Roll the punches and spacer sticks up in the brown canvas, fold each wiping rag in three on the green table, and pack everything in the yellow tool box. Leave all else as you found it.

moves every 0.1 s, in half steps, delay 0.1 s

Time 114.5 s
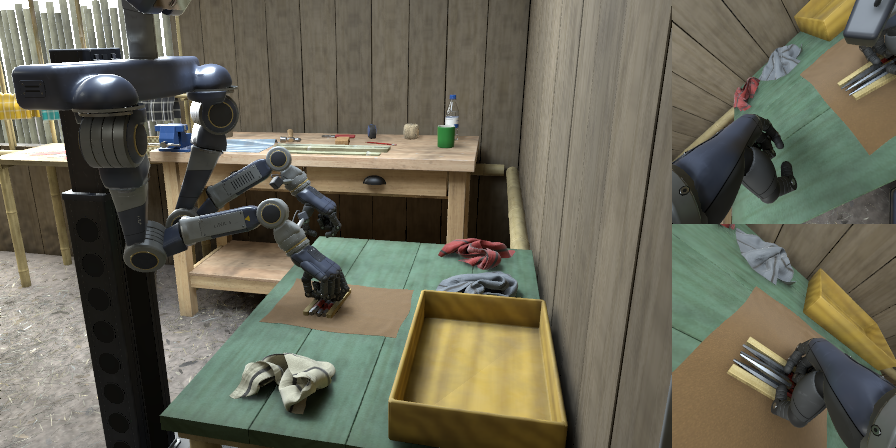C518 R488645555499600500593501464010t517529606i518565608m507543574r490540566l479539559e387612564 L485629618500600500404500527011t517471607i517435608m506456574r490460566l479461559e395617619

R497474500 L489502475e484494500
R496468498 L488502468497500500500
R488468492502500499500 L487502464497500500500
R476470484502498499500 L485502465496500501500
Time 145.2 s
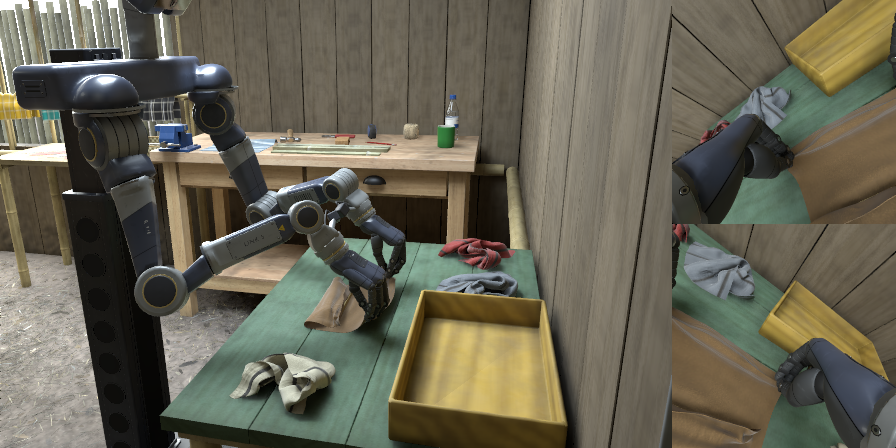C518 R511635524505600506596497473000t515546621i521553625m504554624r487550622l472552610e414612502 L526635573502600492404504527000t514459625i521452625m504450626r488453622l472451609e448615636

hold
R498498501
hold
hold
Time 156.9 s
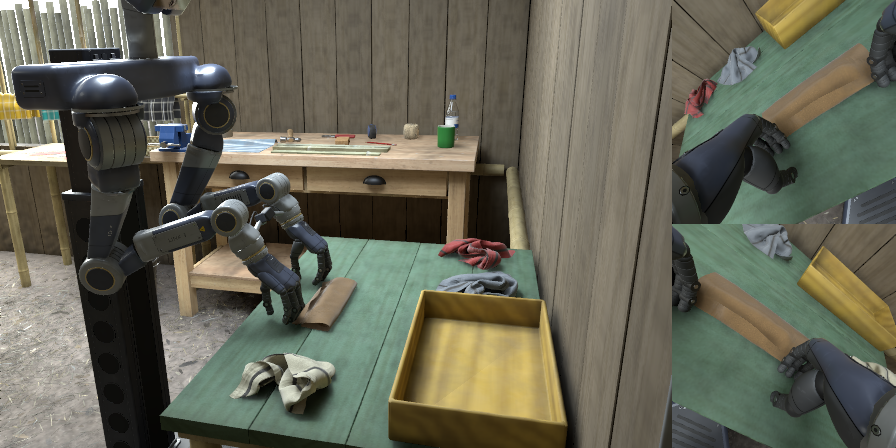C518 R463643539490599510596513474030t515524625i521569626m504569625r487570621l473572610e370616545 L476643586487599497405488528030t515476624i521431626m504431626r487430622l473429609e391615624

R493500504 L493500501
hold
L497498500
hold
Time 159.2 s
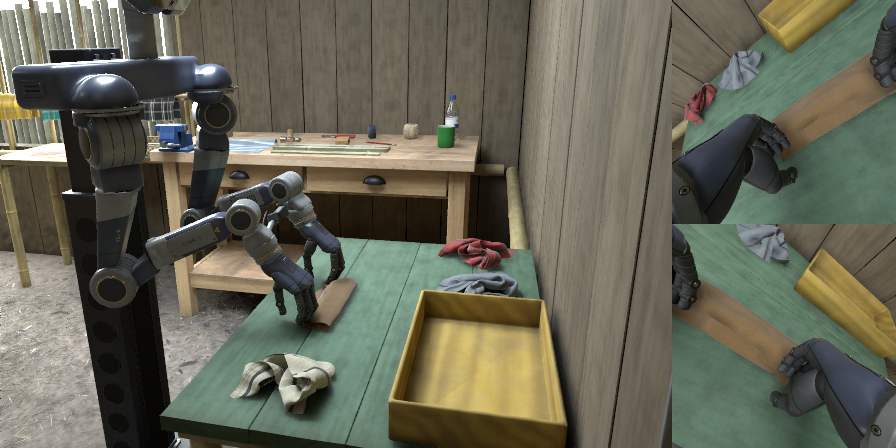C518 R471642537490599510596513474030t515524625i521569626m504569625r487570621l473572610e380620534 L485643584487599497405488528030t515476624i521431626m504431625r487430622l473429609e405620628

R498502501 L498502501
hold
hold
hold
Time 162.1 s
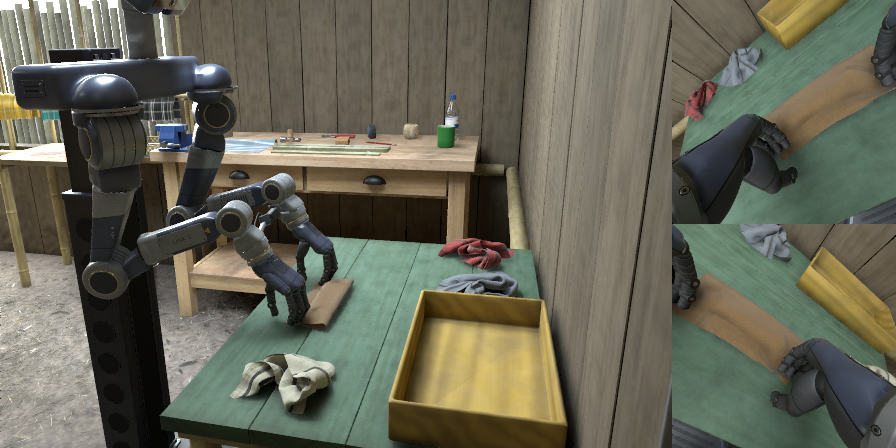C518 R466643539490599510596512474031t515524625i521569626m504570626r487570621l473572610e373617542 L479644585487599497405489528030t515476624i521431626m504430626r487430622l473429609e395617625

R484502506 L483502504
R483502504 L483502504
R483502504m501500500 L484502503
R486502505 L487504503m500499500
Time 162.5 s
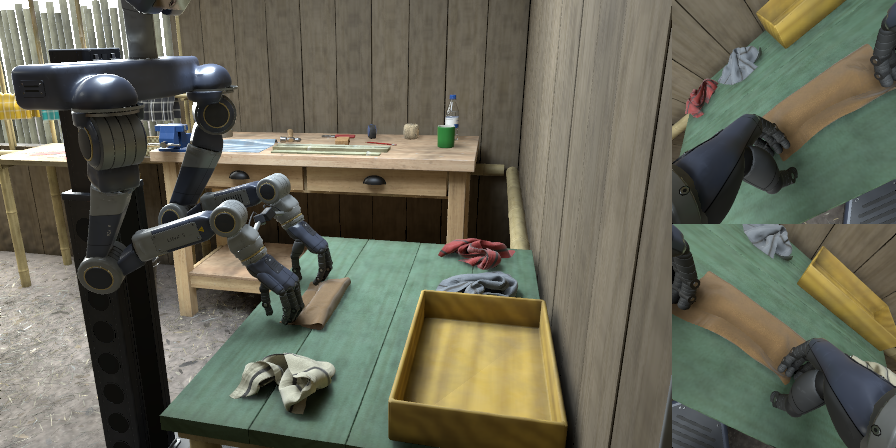C518 R463643539490599510596512474031t515524625i521569626m504570626r487570621l473572610e370616545 L477643586487599497405489528030t515476624i521431626m504431626r487430622l473429609e391615624

R490502504 L489504502
R493502501m499500501 L491502502
hold
hold
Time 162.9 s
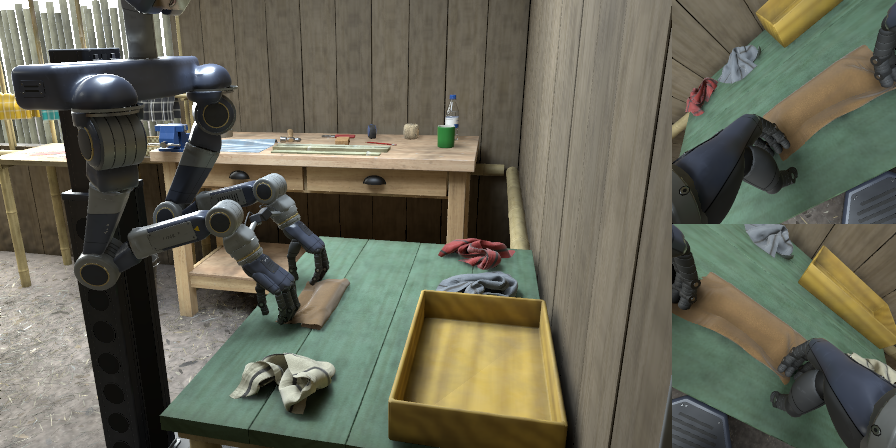C518 R461644540490599510596512474031t515524625i521569626m505570625r487570621l473572610e368615547 L475644587487599497405489527030t515476624i521431626m504430625r487430622l473429609e388614624

Rm499500500
Lm501500500
Rm500501500
hold
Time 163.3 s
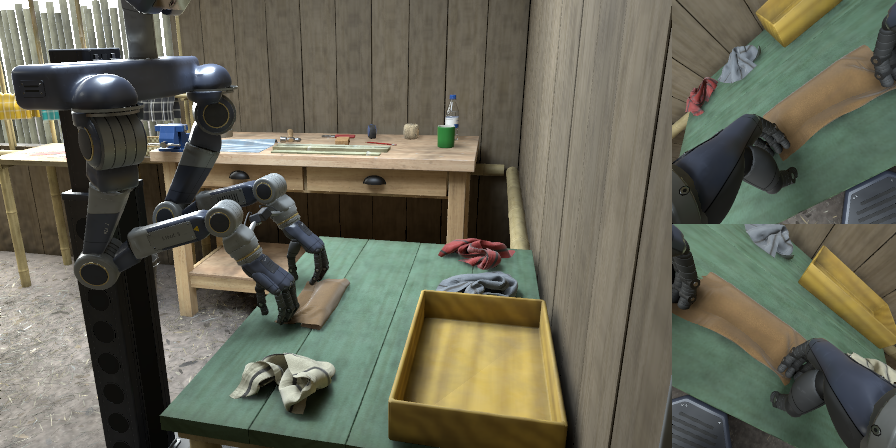C518 R461644540490599510596512474030t515524625i521569626m504569625r487570621l473572610e368615547 L475644587487599497405488528030t515476624i521431626m504430625r487430622l473429609e388614624

R498500501
Rt500506500i500493500m500496501r500495500l500495500 Lt500495500i500506499m499504500r500506500l500505500
Rt500513500i500487500m500489501r500488500l500488500 Lt500488500i500513499m499511500r500512500l500512500
R500498500499500498500i500493499m500488500 L499498498i500512500m499511500
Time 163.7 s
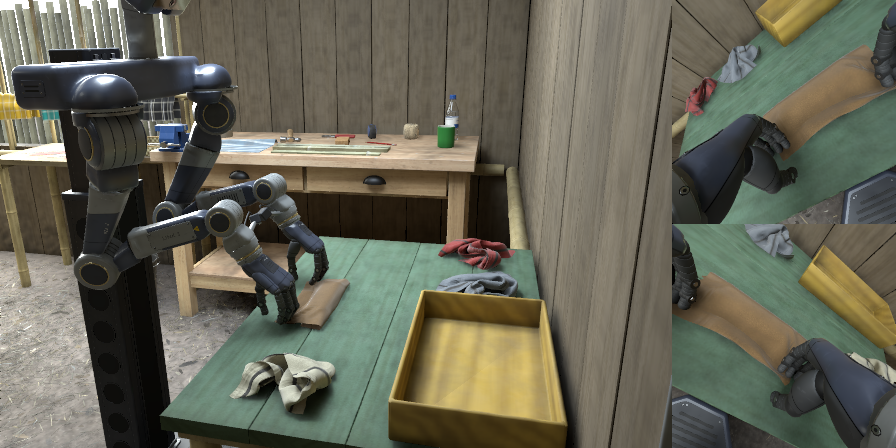C518 R461644540490599510596512474028t515525625i521568626m504568625r487569621l472571610e368615547 L475644587487599497405488528028t515475624i521432626m505431625r487431622l472429609e388614624

R500496500499500496500t500506499i500493499m500494499r500495500 L500494500499500496500t500498500i500501500m500499500r500504500l500505500
R500492500499500493500t500502499i500496499r500493500l500493499 L503490500496500493500t501493498i500503499m500501500r500505500l500504500
R501490502496500490500t501506498i500493499m500499499r500493500l500494500 L502488499498500491500t500499500i500502500l500504500
R503490500498502489500t500502499i500500499m500499500r500495500l500496500 L504488499496498490500t501493498i500506499m500505499r500505499l500505500
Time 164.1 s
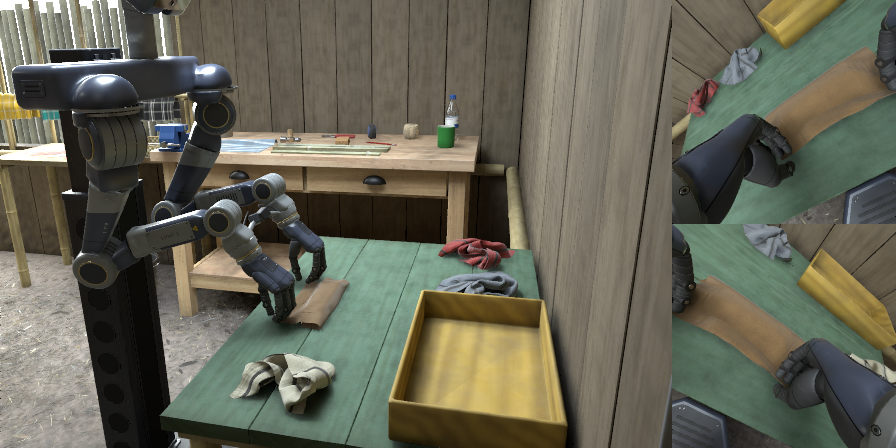C518 R461643540493599509596510474007t515536624i521557625m504558625r487558622l472559610e366614548 L475643587489599496404491528012t515466624i521440625m504437625r487441622l472440609e387614624

R507492499498502489500t501508498i500498499m500497500 L507492496496498490500t501490497i499507498m500505499
R511494498498500491500t501512496i499496498m500496499 L512498495498500491500t500501500i500501500m501500500r500498500l500497500
R514498498498500491500t501512496i499494498 L514500495499500493500t500497500i500501500m501500500
R516500497498500491500t499494502i500503501m500501501r500504500l500504500 L517500496498500494500t499506502i500497501m500498501
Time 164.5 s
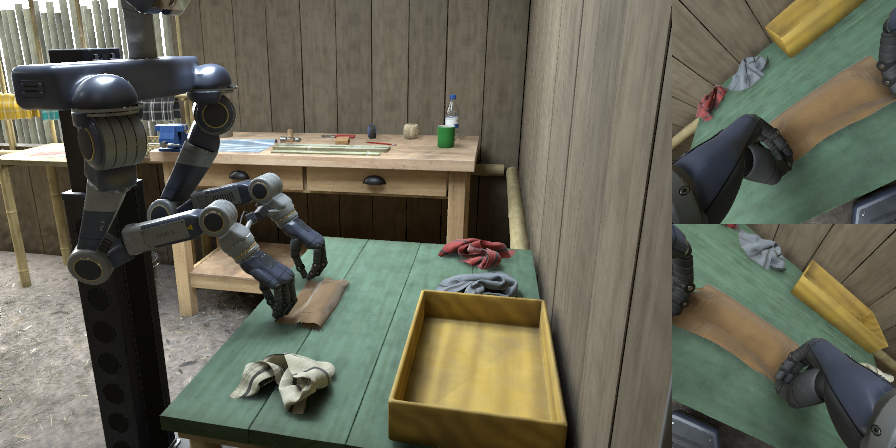C518 R463641540500600507596502473000t516543622i521554624m504555625r487553622l472555610e364613549 L477641586496600494404498527000t516458622i521446624m504443624r487446621l472444609e385613624

R513502497498500494500t500492503 L516500494498500494500t500498500i500501500m500501500
R513504497498500494500 L514502495499498493500t500503502i500497501
R509504498m500501500 L510504496t500502501m500502500
R504506499500502497500 L506504498499500496500
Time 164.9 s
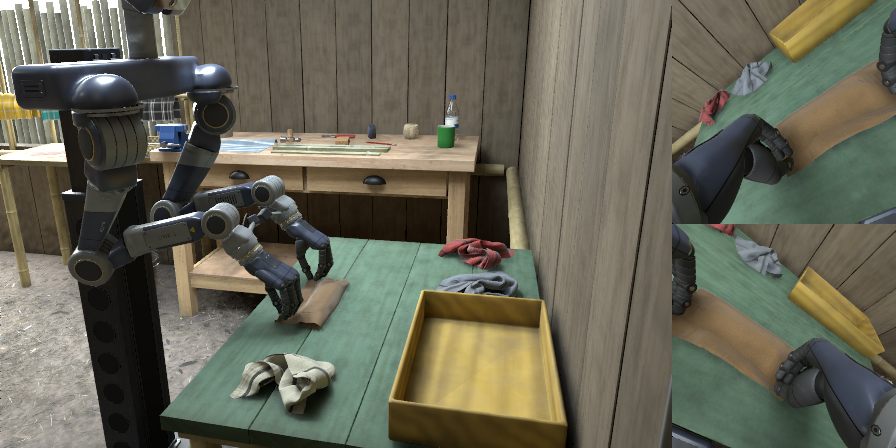C518 R467642539505600506596496473004t515538624i521557625m504556625r487557622l472559610e364613549 L481642585501600493404503527002t515461624i521445625m504442625r487443622l472440609e387613624

R502508499 L504506499
R498508501 L500508500
R498508501 L498508501
R498508501 L497510500
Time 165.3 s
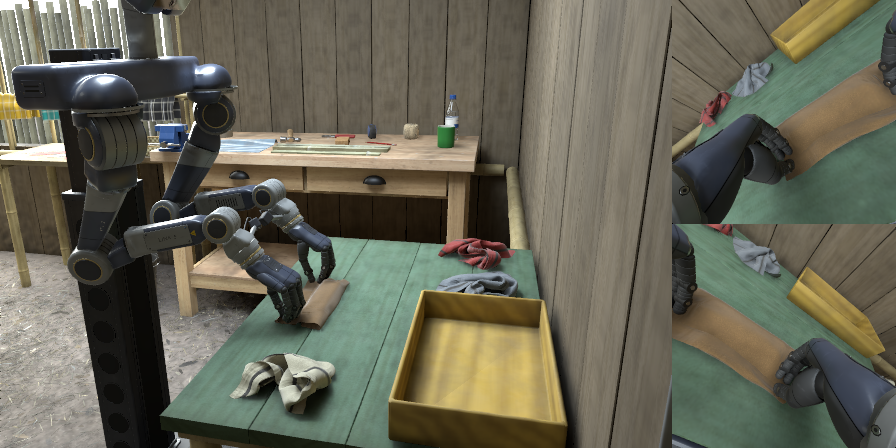C518 R468643539507600506596495473005t515537625i521557625m504557625r487557622l472559610e364613549 L482643584503600492404505527005t515463625i521443626m504443625r487443622l472440609e386613624

R497508500 L497508500
R499506498 L498506501
R500506500
L500506500
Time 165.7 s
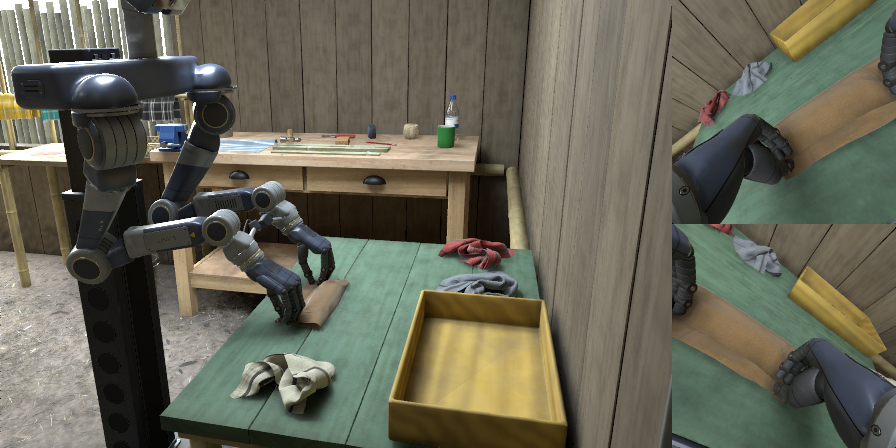C518 R467644539507600506596495473004t515538624i521557625m504557625r487557622l472559610e363612549 L482644584503600492404505527004t515463624i521443626m504443625r487443622l472440609e386613624

R500506500t499498500
hold
Lt500501500
hold
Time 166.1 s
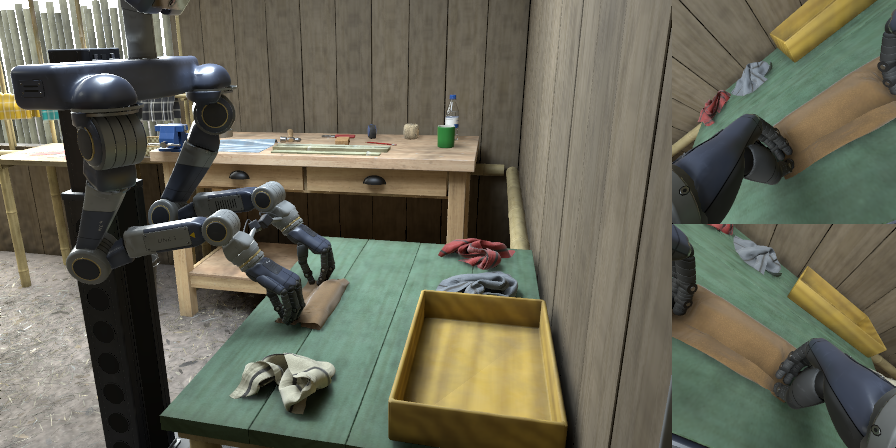C518 R468644539507600506596495473004t515537624i521557625m504557625r487557622l472559610e363613549 L482644584503600492404505527004t515462624i521443626m504443625r487443622l472440609e386613624

Rt499492500i500506500m500507500r500506500l500506500 Lt500507500i500495500m500495500r500495500l500495500
R497506500t499481500i500514500m500515500r501512500l500510500 L498504501t500517500i500487500m500487500r500486500l499488500
R496504501t499471500i500519501m501522500r501516500l500516500 L496504501500500503500t500528500i500483500m500483500r500482500l500485501
R493504504500500503500t499470499i500516500m501522499 L491504502t500530499i500484500m500486500r500487500l500488500
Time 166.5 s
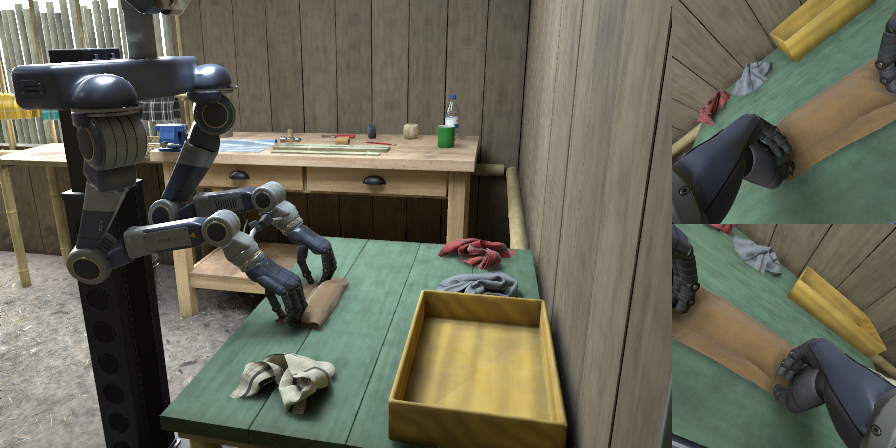C518 R468644539507600506596495472020t515531623i521566625m504566625r488565622l472566610e363613549 L482644584503600492404505527019t515469623i521435625m504435625r487434622l471432610e386613624

R490504504t500475499i500510500m500511500r500510500l501511499 L491504502t500525499i500488500m500490501r500491500l501490499
R491506502500500503500t500482499m500501501 L491504502503500503500t500518498i500491499m500495500l501494499
R491504502500498503500t500493501i500499500m499500501r499501500l500501500 L493504504t500511499
R491504502t500510502i500494500m500499500r500497500l500497500 L494504502t500496502i500504500m500502500r500506500l500506500
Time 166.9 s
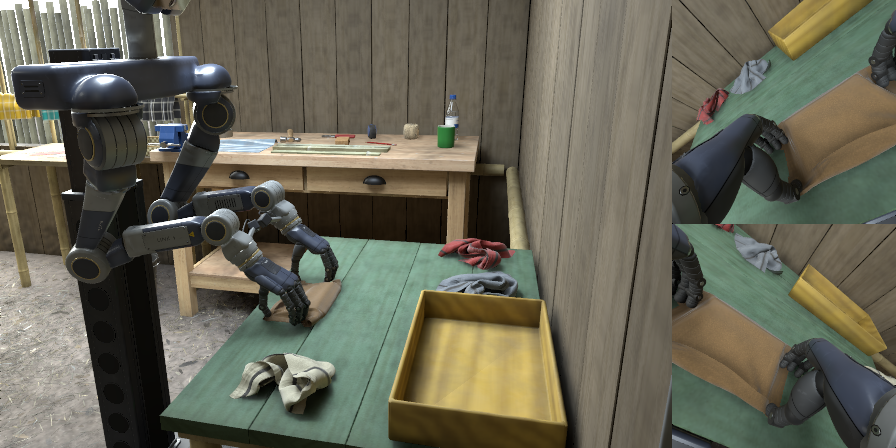C518 R466644539505600506596497473060t516504623i521578625m504580625r488577622l473579609e363612550 L480645585501600493404503527061t515498622i521420625m504423625r487422622l472420609e385613624

R491504502t500520500i500491499m500498499 L493504501t500483502i500510500m500505500
R491504502t500522499i500491499m500497499 L491502502t501476500i500513499m500506499l500506500
R494506502500500500500t500518498i500493499m500496500r500498500l500498500 L493504504t501479499m500504499
R496504501i500494499m500494500r500495500l500495500 L494504502t501485498i500507499m500504499r500504500l500504500
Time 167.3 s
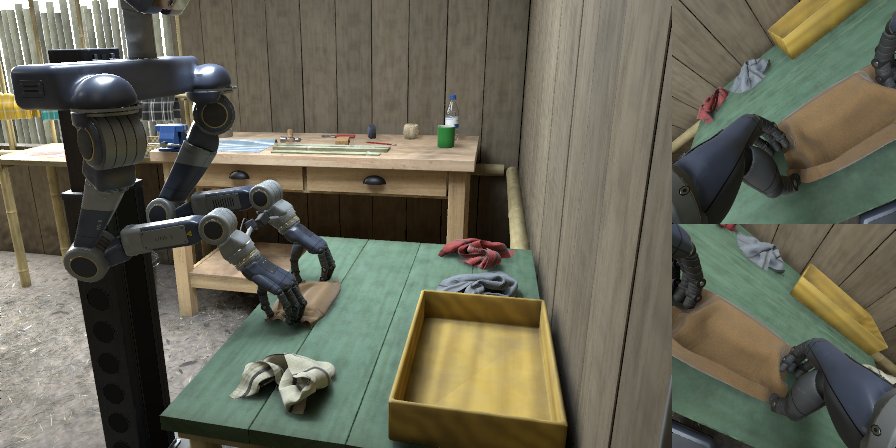C518 R464645540504600506596498473036t516523623i521569624m504578624r488574622l473576609e362612550 L479644585500600493404502527037t516481624i521431624m504428624r487429622l472427609e384612624

R496502501t500503500i500496500r500493500l500493500 L494504500t500494499m500505500r500506500l500506500
R494502502t500498501m500495500r500493500l500493500 L494502500t499500501i500503501r500507500l500507500
R491502502t499496501r500495500l500495500 L494502502t499503501m500504501r500506500l500506500
R491502502r500496500l500496500 L493502504t499504502r500505500l500505500
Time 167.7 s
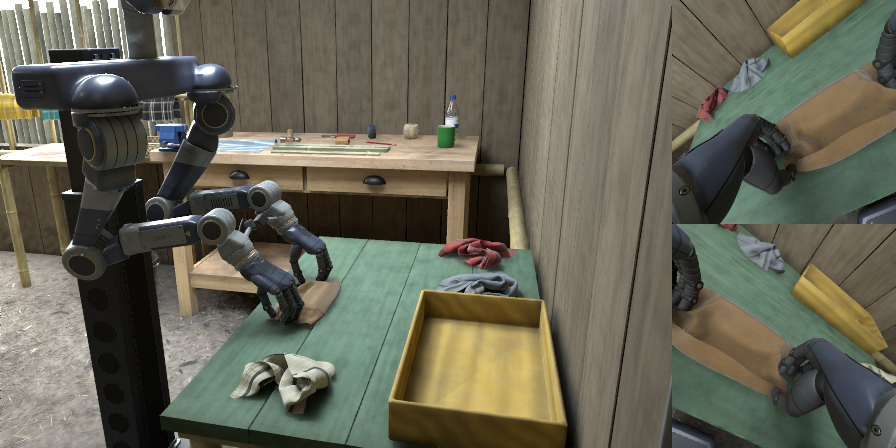C518 R464645540504600506596497473024t516529623i521564624m504572624r488566622l472568609e361611551 L478645585500600493404502527023t516472623i521436624m504433624r487435622l472433609e382611624

R493502501i500500501m500499501 L491502502t499504501i500502500m500503501r500505500l500504500
R496502501t499495501l500498500 Lm500503500l500504500
Rr500499500 Lr500503500
Ri500499500m500498500r500498500l500498500 Lm500502500r500502500l501502500
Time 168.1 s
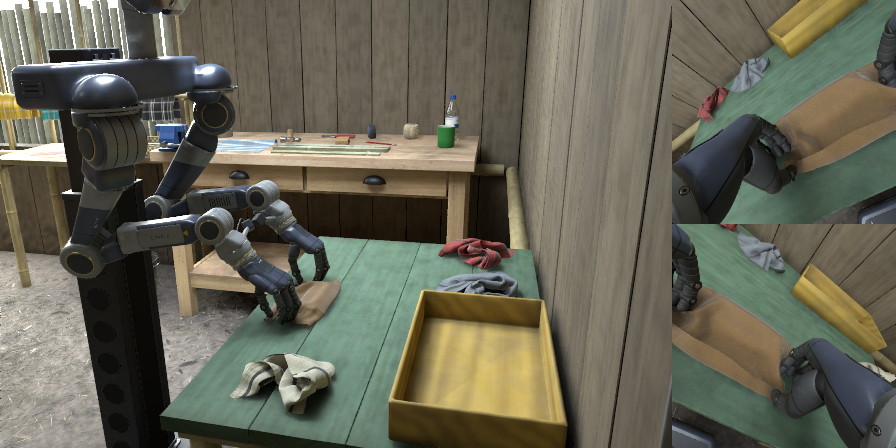C518 R463644540505600506596497473027t515526623i521564625m504571625r488563622l472565609e359610552 L477644586500600493404502527021t516473623i521437625m504436625r487441622l472439609e381610623

Ll501502500
Lt500503501
Lr500501500l500501500
Rt500498501 Li500501501
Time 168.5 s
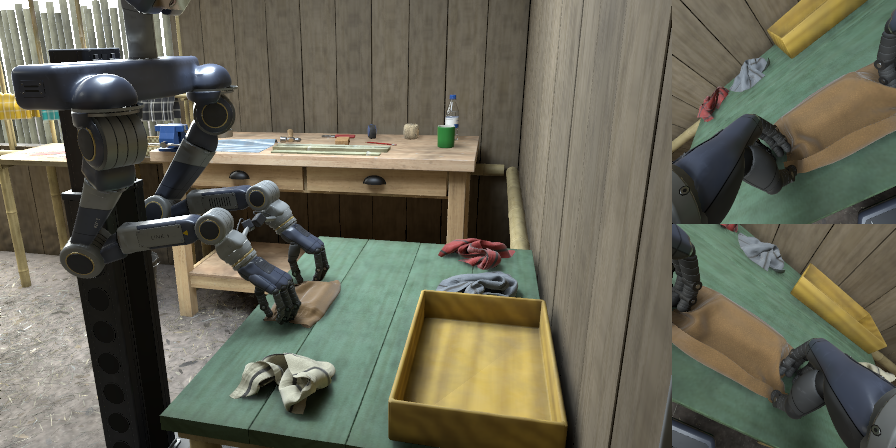C518 R463644540504600506596497473026t515525623i521564625m504569625r488562622l472563609e359610552 L477644585500600493404502527020t516473623i521438625m504438625r487442622l473441609e381610623

Lm500501500r500501500l500501500
Lr500501500
Rr500499500l500499500 Lt499502501i500502500m500502500r500502500l500501500
Ri500499500m500499500 Ll500501500
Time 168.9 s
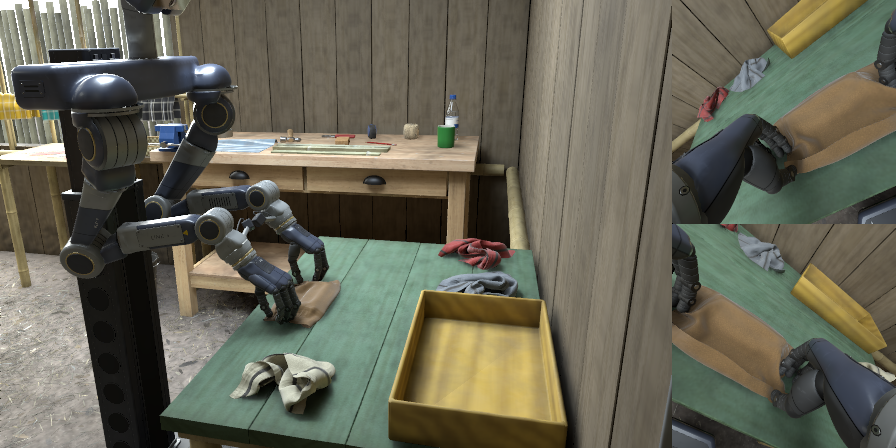C518 R463644540504600506596497473026t515526624i521564625m504569625r488561622l472563609e359610552 L477644585500600493404502527019t516473624i521439626m504439625r487444622l473442609e381610623

Ll500501500
Lt500501500i500502499m500502500r500502499l500502500
hold
Rr500499500 Li500501500
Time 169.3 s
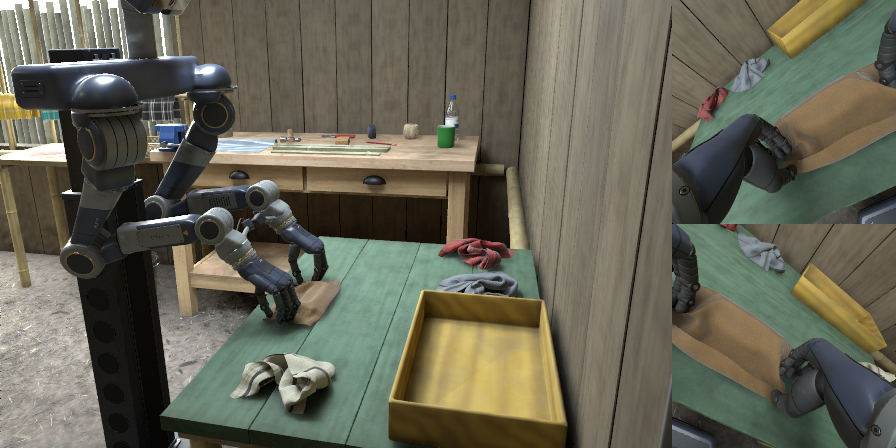C518 R463644540504600506596497473025t515526624i521563625m504568625r488561622l472562609e359610552 L477644585500600493404502527017t515473624i521441625m504440625r487446622l472444609e381610623

hold
hold
hold
Li500501500l500501500
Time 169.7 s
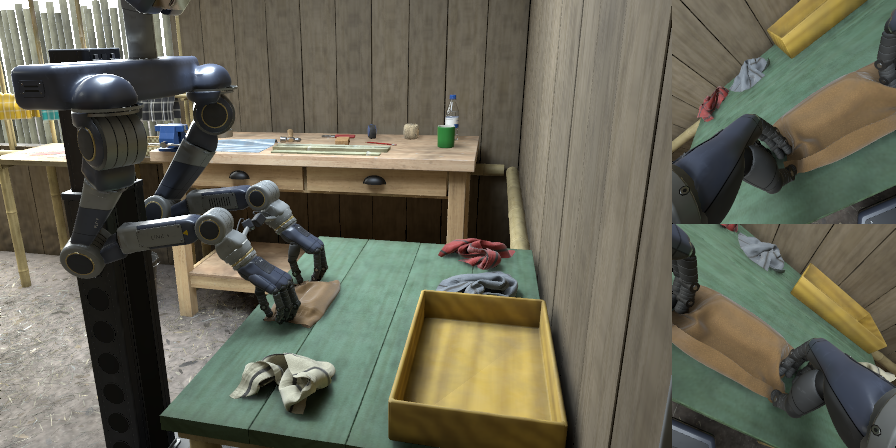C518 R463644540504600506596497473025t515526624i521563625m504568625r488560622l472562609e359610552 L477644586500600493404502527016t516472623i521441625m504441625r487446621l472444609e381610623

hold
Rl500499500 Lt499501501
Lr500501500
Lt500500501m500501500
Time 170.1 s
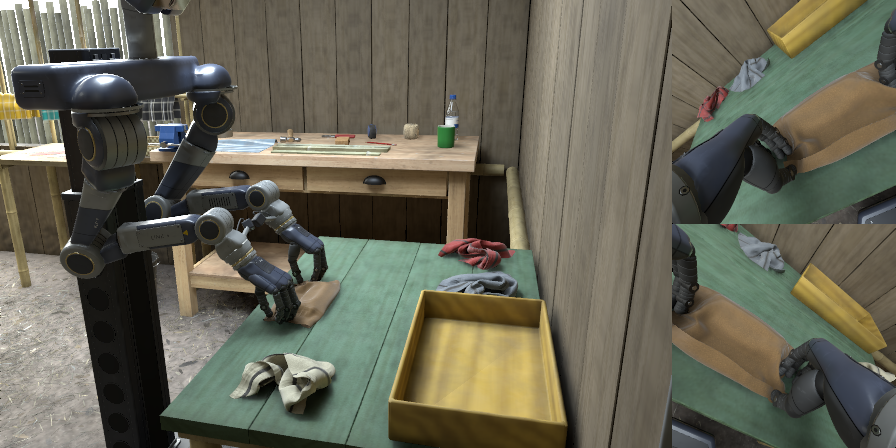C518 R463644540504600506596497473025t515526624i521563625m504568625r488560622l472562609e359610552 L477644585500600493404502527016t515472624i521442625m504441625r487446621l472445609e381610623

Li500501500r500502500l500501500
Lm500502500
Lt500499500i500502500
Rt500498500 Ll500501500
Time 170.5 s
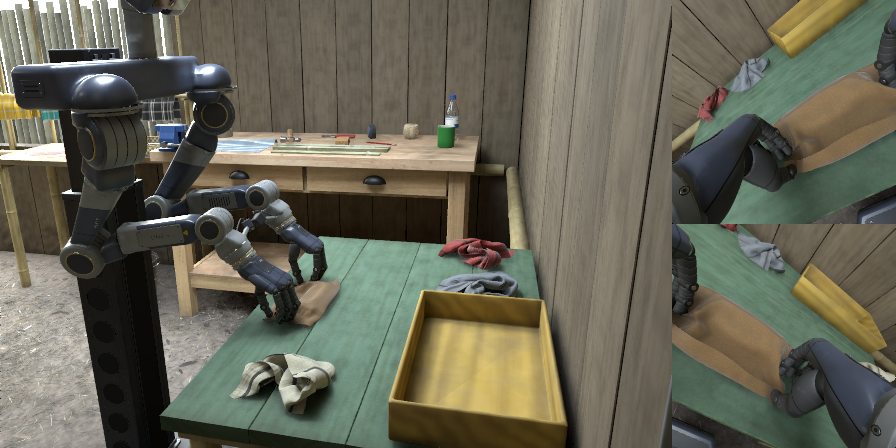C518 R463644540504600506596497473025t515526624i521563625m504568625r488560622l472561609e359610552 L477644586500600493404502527014t516472624i521443625m504443625r487448621l472446609e381610623

Lr500501500
Lm500501500l500501500
Li500501500
hold
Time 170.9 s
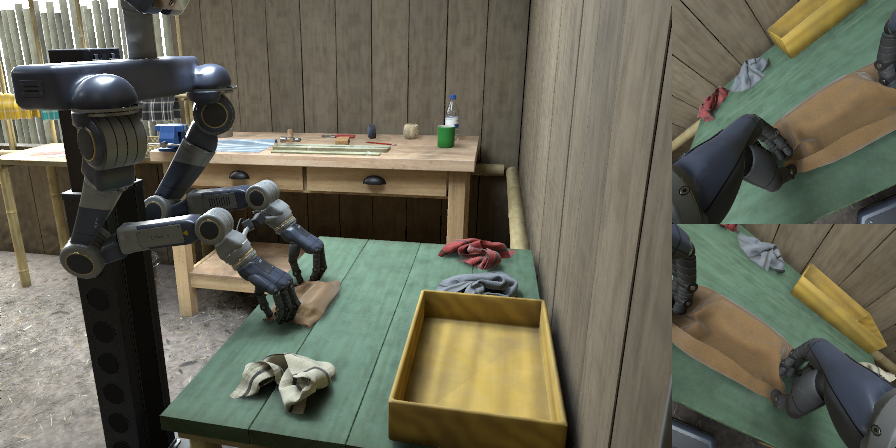C518 R463644540504600506596497473025t516526623i521563625m504568625r488560622l472561609e359610552 L477644586500600493404502527012t516472624i521444625m504444625r487449621l472447609e381610623

Lt500499500r500501500l500501500
hold
Lt500498500m500501500
hold
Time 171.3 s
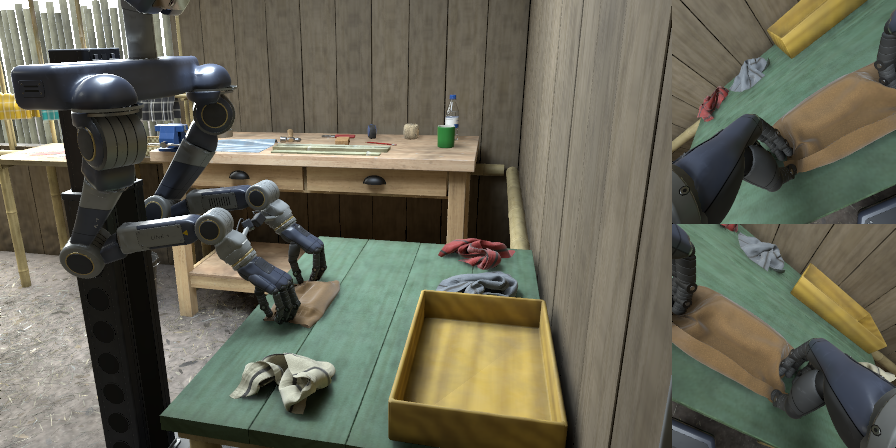C518 R463644540504600506596497473025t516526623i521563625m504568625r488560622l472561609e359610552 L477644586500600493404502527012t516471624i521445626m504444625r487450621l472448609e381610623

Li500501500
Lr500501500l500501500
hold
Rt500501501i500498500m500499500 Lr500500501l501500500
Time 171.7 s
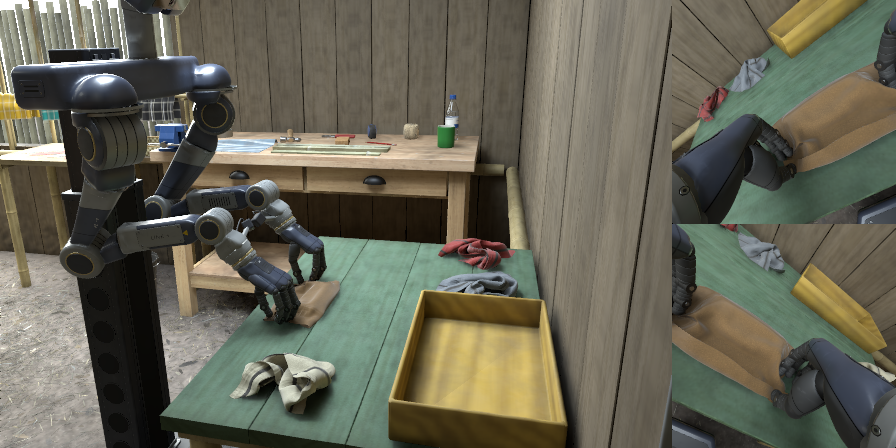C518 R463644540504600506596497473025t516526623i521563625m504568625r488560622l472561609e359610552 L477644586500600493404502527010t516471624i521445626m505445625r487451621l472448609e381610623

Rt500507499i500495499m500497499 L501502502t499501500i500495500m499495500r500493501l499493501
R498500501t501513497i500492498m500496499 L501498502t499504500i500489500m499489500r500483501l499487501
R500494500t501515496i500492497m500495499r500499500l500499500 L501490502t499505500i500486500m500487500r500481500l500485500
R500486500i500494498m500496499r500498500 L501482502t500505500m500490500l501487499
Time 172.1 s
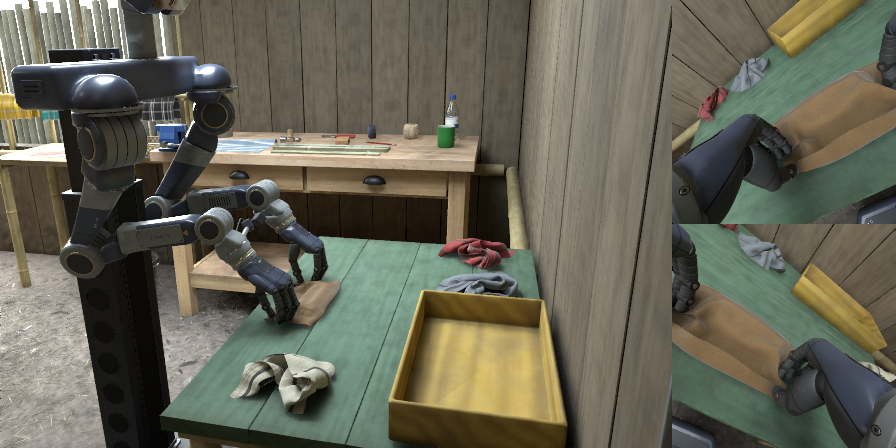C518 R462644540504600506596498473011t516535622i521557624m504565624r488560622l472561609e359610552 L477644586500600493404502527019t515472624i521438626m504438625r487440622l471440610e381611624

R499480498t500506499i500496499m500496500l500498500 L498476501l501491499
R499476498r500498500l500498500 L497472503t500501500
R497474497t500504499i499496499m500497500r500498500l500497500 L497472503
R499474496t500505499i499495499m500497500r500497500 L498474501
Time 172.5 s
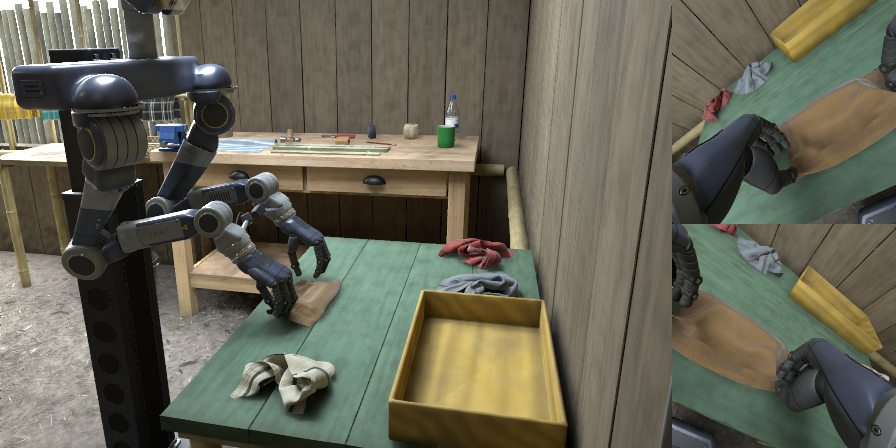C518 R462639540504600506596497473002t516540621i521554623m504560624r488557622l472559609e361611551 L477638586500600493404502527030t515476624i521431626m504431625r487430622l472428609e383612624

R499476496t500506499i499494499l501497500 L497478500498504501500
R498480491499500498500t500505499i500494499r500497500 L493484498498506501500
R497482481499500496500t500503499m500499500r500497500l500497500 L489492499501506502500
R496484471500500494500t500501500i500496499r500497500l500497500 L486494496501508502500
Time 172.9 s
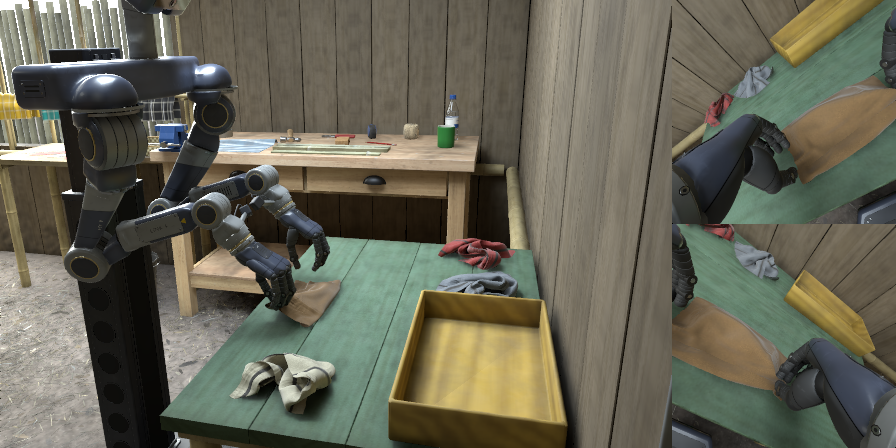C518 R462635538505600505596496473001t516540622i520554624m504558624r488554622l473556609e362612550 L476635586500600493404502529030t515476624i521431626m504431625r487430622l472428609e385612624

R495488464499502493500t500499501i500497500m500500501 L486496496501510502500
R494490460498502494500t500498501i500498500 L485496498500508503500
R494490460498500494500t500497501r500499500l500499500 L485496498498508501500
R494488460496500493500m500499500r500498500l500499500 L486496496500510500500
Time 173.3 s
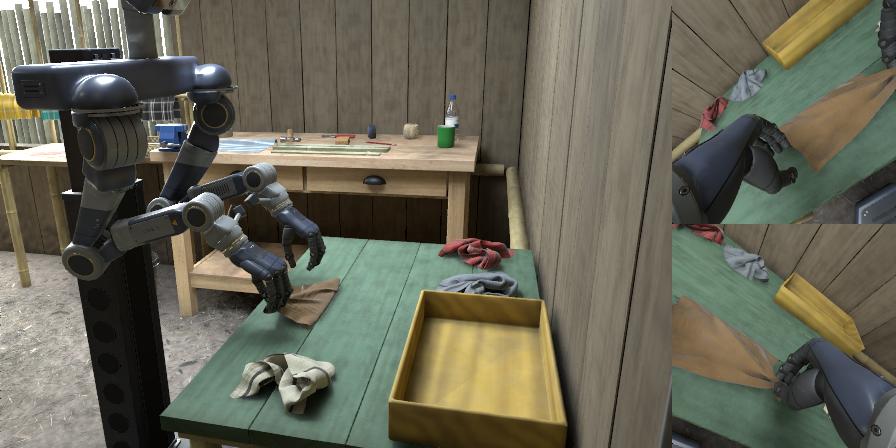C518 R462632529510599505596491472003t516538623i521553625m504558625r488552622l472553609e361611551 L473634585498600493407500536030t515476624i521431626m504431625r487430622l472428609e383612625

R493490461498500491500t499498501 L486498491503510500500
R494490463499502493500i500499500 L487498485503510500500e500500500
R496490461498502494500t499497501i500508501m500503501r500507500l499509500 L487500476502512499500
R497490463498500494500l499508500 L488502468502512499500
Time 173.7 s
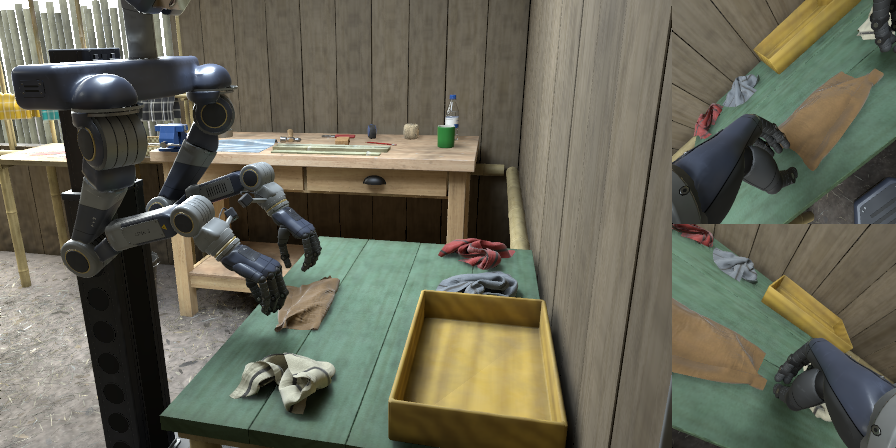C518 R461630522515599503595486472004t515536624i521552625m504557625r488550622l472553609e360610552 L470633583497600495409500542030t515476624i521431626m504431625r487430622l472428609e383612626

R497494479499500496500i500507500l499508500 L492500475502508499500
Rt500499500m500501500r500506500l501504500 L496500490502504499500
R498500501
L498500501
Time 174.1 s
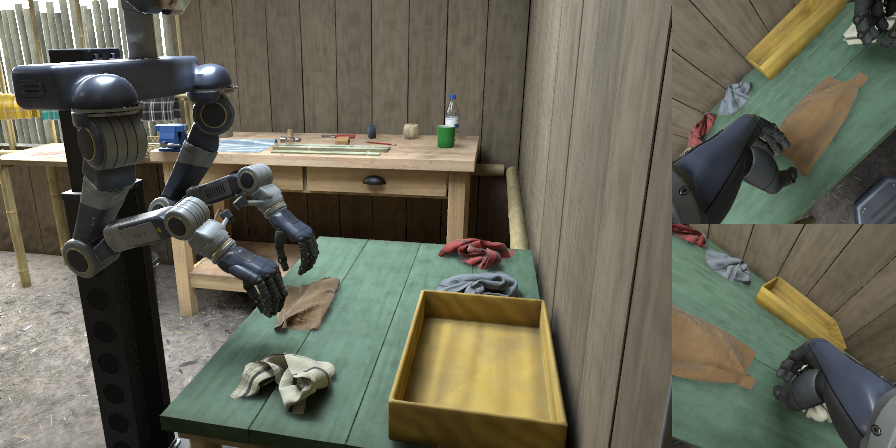C518 R461629518518598502595484472012t515533624i521560625m504560626r488560622l472562609e361610553 L469634579498600496412500547030t515476624i521431626m504431625r487430622l472428609e385613627

Rt500496500i500504500m500504500r500505500l500504500
Rt500492500i500508500m500508500r500508500l500508500
R500500506 L501498504
R500500516500496503500 L503498513497500497500
